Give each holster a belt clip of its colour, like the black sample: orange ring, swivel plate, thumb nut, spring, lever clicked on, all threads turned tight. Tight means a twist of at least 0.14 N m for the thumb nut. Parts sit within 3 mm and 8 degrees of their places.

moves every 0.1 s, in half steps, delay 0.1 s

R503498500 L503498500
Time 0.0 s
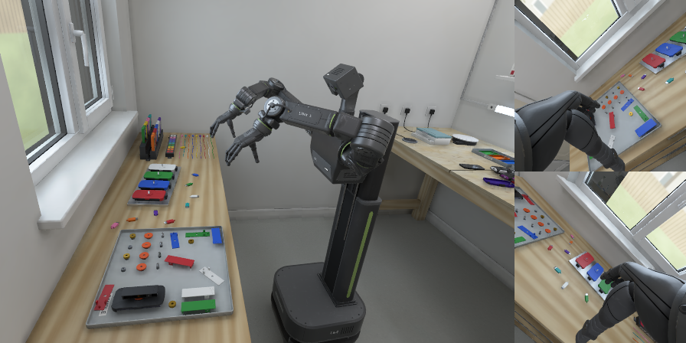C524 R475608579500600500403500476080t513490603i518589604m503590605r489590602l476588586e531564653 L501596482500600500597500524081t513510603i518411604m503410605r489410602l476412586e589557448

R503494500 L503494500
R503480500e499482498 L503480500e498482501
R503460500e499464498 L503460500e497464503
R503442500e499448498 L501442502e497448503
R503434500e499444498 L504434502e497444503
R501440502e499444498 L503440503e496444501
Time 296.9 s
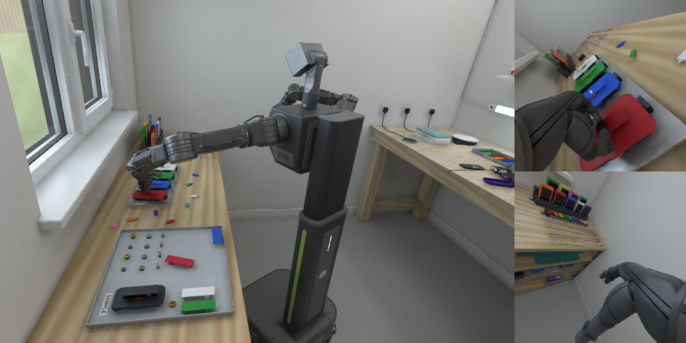C524 R541610673500600500434500575080t513489603i520590604m505589605r492534555l482533550e632576656 L397670547500600500515500401008t516475590i515448592m505463563r492465556l482466551e450591484

Lt496494498i504506497
Lt496494498
Lt496493499i503507498
Lt497492499i502507498
Lt498492499i501507498
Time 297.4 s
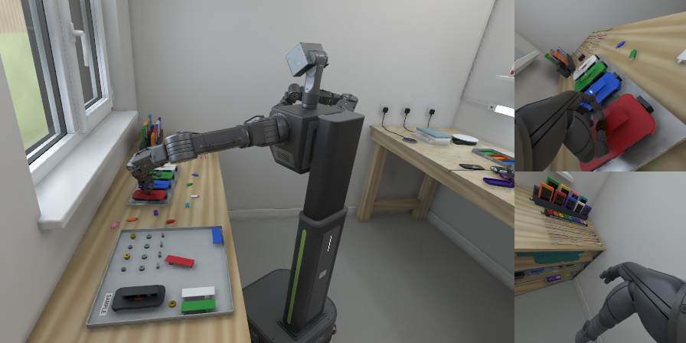C524 R541610673500600500434500575080t513489603i520590604m505589605r492534555l482533550e632576656 L397669546500600500515500401006t509474591i521449592m505463563r492465556l482466551e450591484

Lt496498500i502502500
Lt496502500i503498500
Lt496503500i503496500
Lt499503500i501496500
Lt505503500i496495500
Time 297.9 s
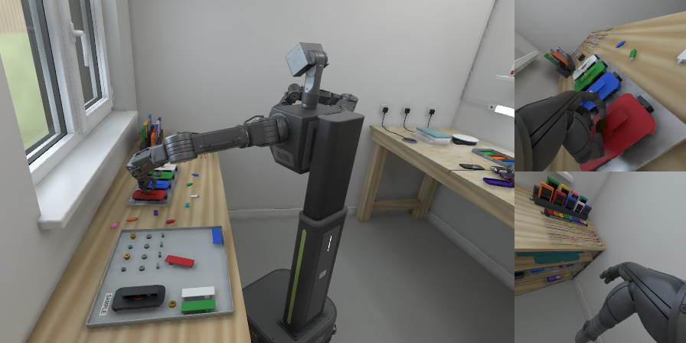C524 R541610674500600500434500575080t513489603i520590604m505589605r492534555l482533550e632576656 L397670547500600500515500401007t503475591i526448592m505463563r492465556l482466551e450591484

Lt510504500i491496500
Lt512503500i490497500
Lt508501499i493500499
Lt504497499i497504499
Lt501494498i500508498
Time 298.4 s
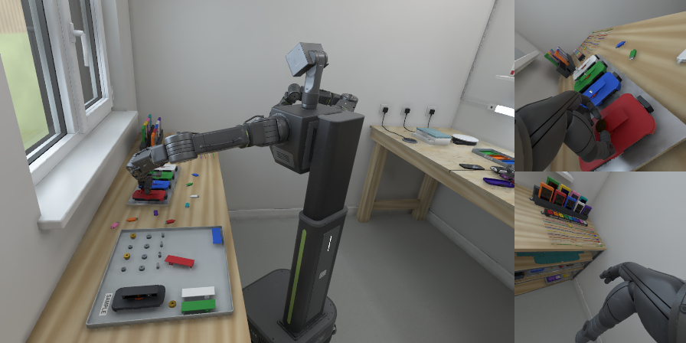C524 R541610673500600500434500575080t513489603i520590604m505589605r492534555l482533550e632576656 L397670547500600500515500401013t516478590i515443592m505463563r492465556l482466551e450591484

Lt500493499i501508498
Lt498495499
hold
Lt497495499i502506498
Lt496495499i503506498
Lt495494499i504507498
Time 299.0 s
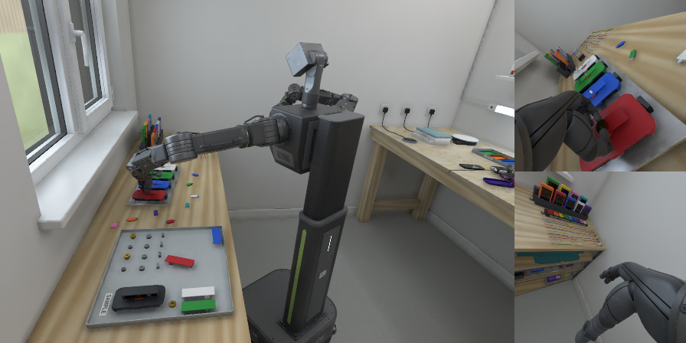C524 R541610673500600500434500575080t513489603i520590604m505589605r492534555l482533550e632576656 L397669547500600500515500401008t515475590i516447592m505463563r492465556l482466551e450591484

Lt496493498i504507497
Lt496492498i503507497
Li501507497
Lt499493498
Lt496500500i502500500
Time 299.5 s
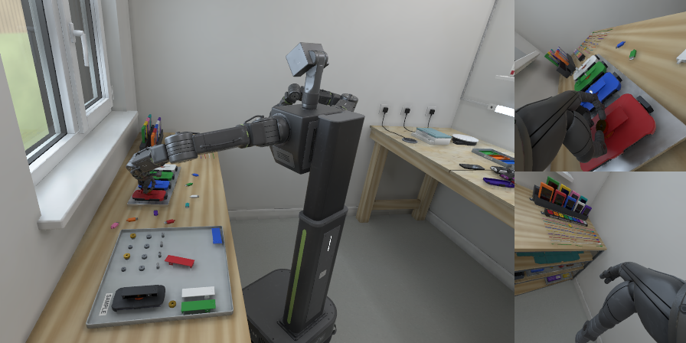C524 R541610673500600500434500575080t513489603i520590604m505589605r492534555l482533550e632576656 L397669546500600500515500401004t507473590i523450592m505463563r492465556l482466551e450591484

Lt495503500i503497500
Lt497503500i503496500
L503500500t503504500i499495500
Lt509504500i493495500
Lt512503500i489496500
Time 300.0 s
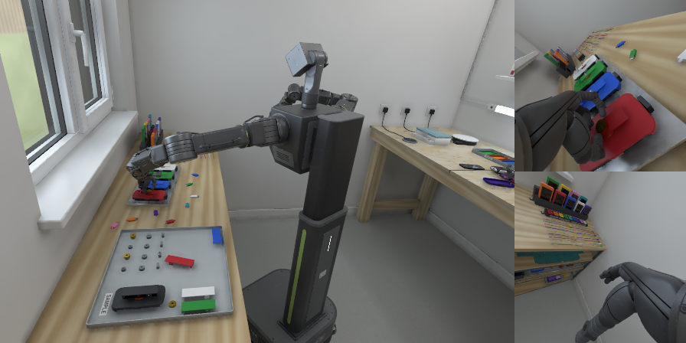C524 R541610673500600500434500575080t513489603i520590604m505589605r492534555l482533550e632576656 L397670547500600500515500401010t505476590i525446592m505463563r492465556l482466551e450591484

Lt509501500i491499500
Lt505499500i495502500
Lt501495499i499506499
Lt500493499i501509498
Lt499494499
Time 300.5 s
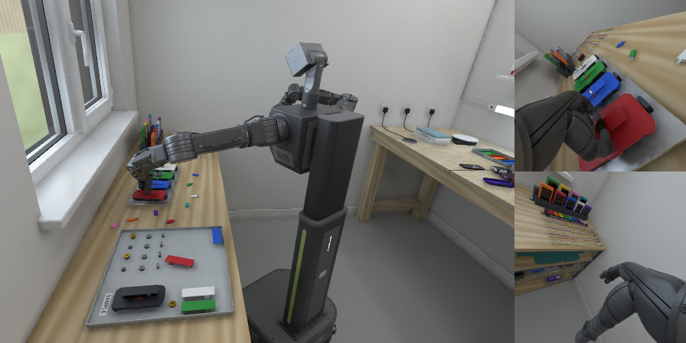C524 R541610673500600500434500575080t513489603i520590604m505589605r492534555l482533550e632576656 L397670547500600500515500401009t516476590i515446592m505463563r492465556l482466551e450591484

Lt498495499
Li502506497
Lt497495498i503506497
Lt496494498i504507497
Lt496494498i504507497
Lt496493498i503507497
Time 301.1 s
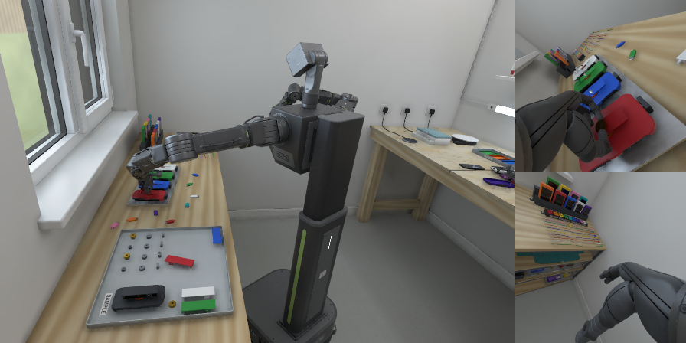C524 R541610673500600500434500575080t513489603i520590604m505589605r492534555l482533550e632576656 L397670547500600500515500401007t512475590i519447592m505463563r492465556l482466551e450591484

Lt497492498i501507497
Li500507498
Lt497499500i502501500
L500500500t496502500i503497500
Lt496503500i503495500
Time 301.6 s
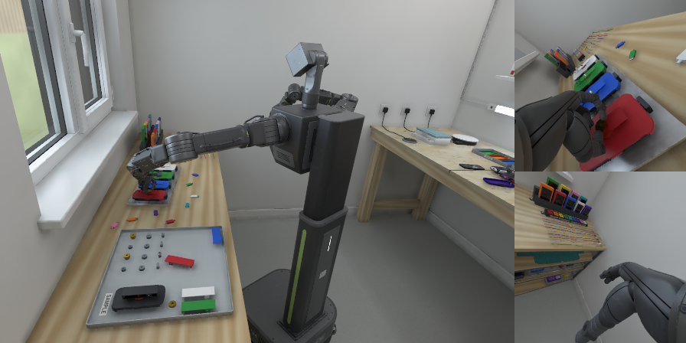C524 R541610673500600500434500575080t513489603i520590604m505589605r492534555l482533550e632576656 L397670546500600500515500401003t506473590i524451592m505463563r492465556l482466551e450591484

Lt500503500i501495500
Lt506504500i495495500
Lt511504500i490496500
Lt511503500i489497500
Lt507500500i494501500
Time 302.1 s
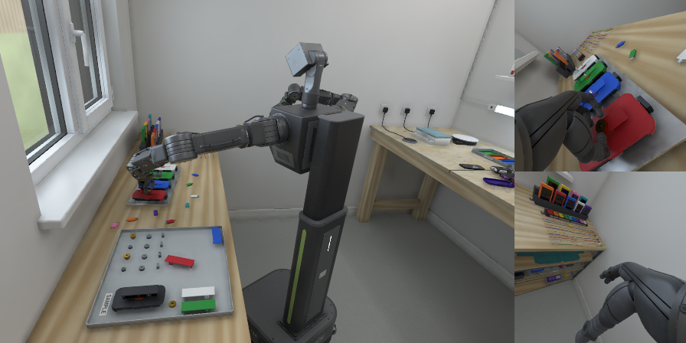C524 R541610673500600500434500575080t513489603i520590604m505589605r492534555l482533550e632576656 L397670547500600500515500401013t512478590i519443592m505463563r492465556l482466551e450591484

Lt503496499i498505499
Lt501493499i501509498
Lt499493499i501508498
Lt498495499
Li501506498
Lt497495498i503507497
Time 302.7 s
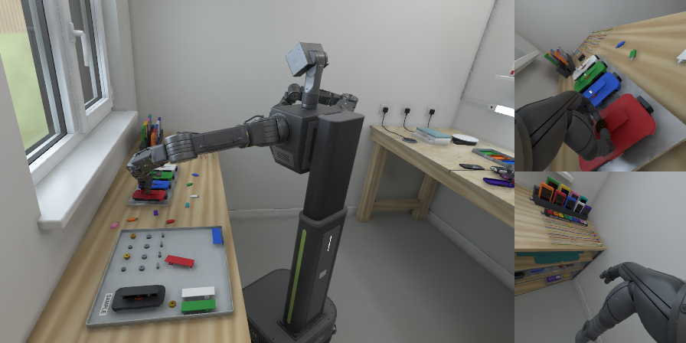C524 R541610673500600500434500575080t513489603i520590604m505589605r492534555l482533550e632576656 L397670547500600500515500401008t516475590i515447592m505463563r492465556l482466551e450591484

Lt496494498
Lt495493498i503507497
Lt496493498i503508497
Lt497492498
Li501508498
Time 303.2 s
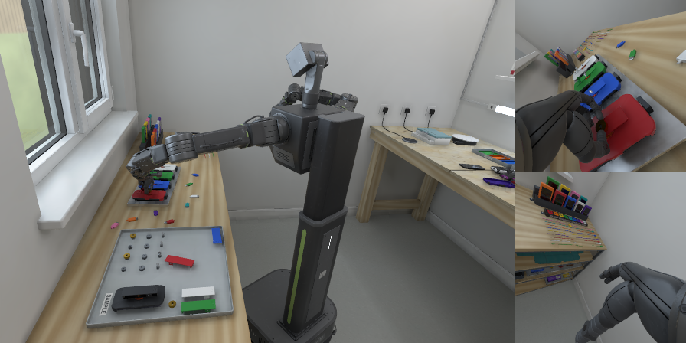C524 R541610673500600500434500575080t513489603i520590604m505589605r492534555l482533550e632576656 L397670547500600500515500401007t510475590i520448592m505463563r492465556l482466551e450591484

Lt497498500i503502500
Lt496501500i503499500
Lt496503500i503496500
Lt498503500
Lt503503500i497495500
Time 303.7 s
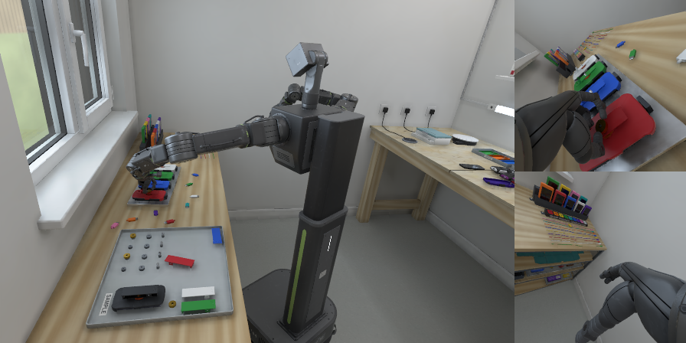C524 R541610673500600500434500575080t513489603i520590604m505589605r492534555l482533550e632576656 L397670547500600500515500401006t504474590i526449592m505463563r492465556l482466551e450591484

Lt509503500i492495500
Lt512503500i489496500
Lt509501500i492500500
Lt505498499i496504499
Lt501495499i499508498
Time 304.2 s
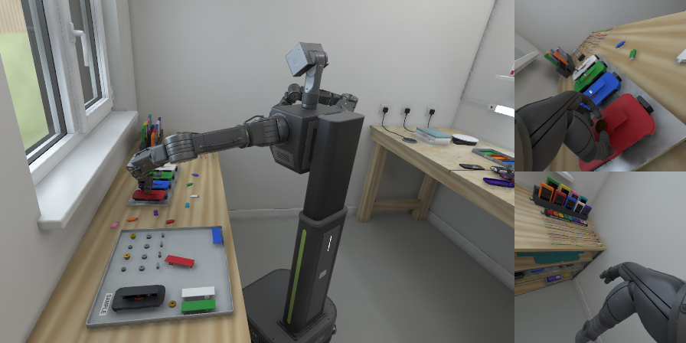C524 R541610673500600500434500575080t513489603i520590604m505589605r492534555l482533550e632576656 L397670547500600500515500401013t515478590i516443592m505463563r492465556l482466551e450591484

Lt500493499i501508498
Lt498494499i501506498
hold
Lt497494499i502506498
Lt496494498i503507497
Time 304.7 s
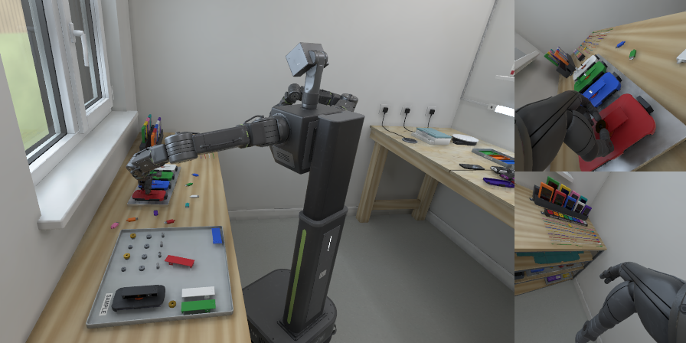C524 R541610673500600500434500575080t513489603i520590604m505589605r492534555l482533550e632576656 L397670547500600500515500401008t515476591i515447592m505463563r492465556l482466551e450591484

Li504507498
Lt496493498i503507498
Lt497492498i503507498
Lt498492498i502507498
Lt499492498
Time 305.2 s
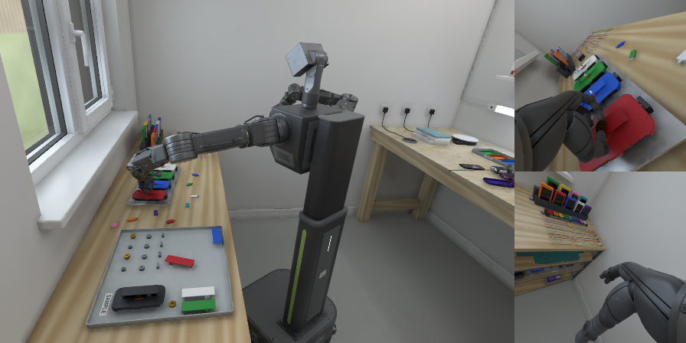C524 R541610673500600500434500575080t513489603i520590604m505589605r492534555l482533550e632576656 L397670547500600500515500401006t509474591i521449592m505463563r492465556l482466551e450591484

Lt496500500i502500500
Lt496502500i503496500
Lt497503500
Lt501503500i499495500
Lt507504500i494495500
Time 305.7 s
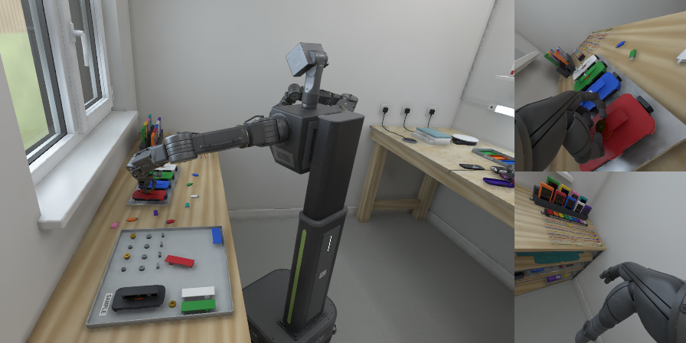C524 R541610673500600500434500575080t513489603i520590604m505589605r492534555l482533550e632576656 L397670547500600500515500401007t504475591i526448592m505463563r492465556l482466551e450591484

Lt511504500i490496500
Lt511503500i491498500
Lt506499499i494502499
Lt502495499i498506499
Lt500493498i501509498
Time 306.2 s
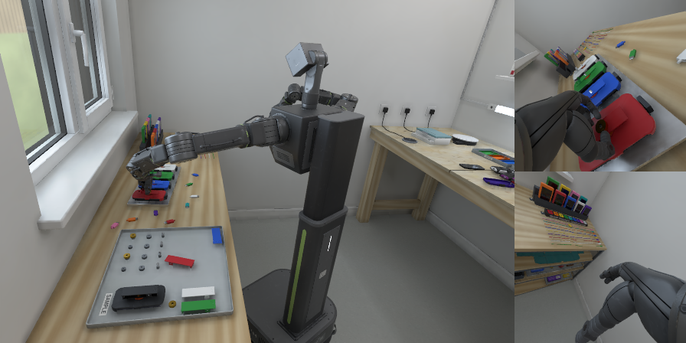C524 R541610673500600500434500575080t513489603i520590604m505589605r492534555l482533550e632576656 L397670547500600500515500401013t516479590i515443592m505463563r492465556l482466551e450591484

Lt499494499
Li501506498
Lt498494499i502506498
Lt497494498
Lt496494498i503506498
